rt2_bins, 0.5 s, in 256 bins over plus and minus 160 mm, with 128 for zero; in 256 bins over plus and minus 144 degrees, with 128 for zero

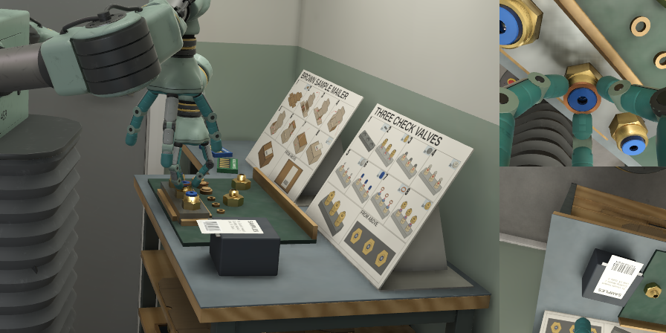R 403 -135 256, 0 0 -100, 0 100 0, 142, tips 0 -82 147, 71 41 147, -71 41 147. L 402 330 69, 0 0 -100, 100 6 0, 28, tips 0 22 146, 20 -11 147, -19 -11 146. Base. Camera 502 -1451 572, 2 97 -25, 100 0 7

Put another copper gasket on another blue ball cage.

0 128 128 128 128 128 128 0 128 128 128 128 128 128 128 128 128 131 146 145 128 128 129 188 128 133 129 132 126 129 123 125 129 128 128 128
